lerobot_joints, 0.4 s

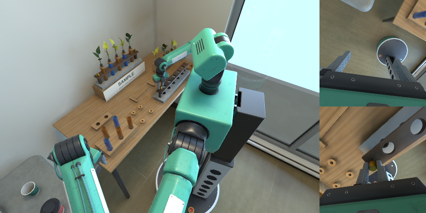R joints 79 80 -95 131 -103 78 -85, 397 -363 987, 0 0 -100, -68 -74 -1, 20. L joints 5 92 20 128 107 -108 41, 365 433 1222, 0 0 -100, 0 -100 0, 110. Torso joints 731. Base. Camera 67 548 1852, 23 -62 -75, -94 -35 0
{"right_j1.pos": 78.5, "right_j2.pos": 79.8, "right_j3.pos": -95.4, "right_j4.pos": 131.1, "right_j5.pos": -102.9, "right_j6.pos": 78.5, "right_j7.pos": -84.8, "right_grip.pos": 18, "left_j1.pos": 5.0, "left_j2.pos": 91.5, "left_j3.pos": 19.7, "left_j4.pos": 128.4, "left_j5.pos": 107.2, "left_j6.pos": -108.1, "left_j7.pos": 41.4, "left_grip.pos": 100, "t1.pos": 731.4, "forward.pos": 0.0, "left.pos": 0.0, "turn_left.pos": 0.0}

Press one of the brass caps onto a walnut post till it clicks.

{"right_j1.pos": 78.3, "right_j2.pos": 79.8, "right_j3.pos": -95.5, "right_j4.pos": 131.0, "right_j5.pos": -103.2, "right_j6.pos": 78.1, "right_j7.pos": -84.8, "right_grip.pos": 0, "left_j1.pos": 5.1, "left_j2.pos": 91.4, "left_j3.pos": 19.7, "left_j4.pos": 128.5, "left_j5.pos": 107.2, "left_j6.pos": -108.2, "left_j7.pos": 41.5, "left_grip.pos": 100, "t1.pos": 731.5, "forward.pos": 0.0, "left.pos": 0.2, "turn_left.pos": 0.0}
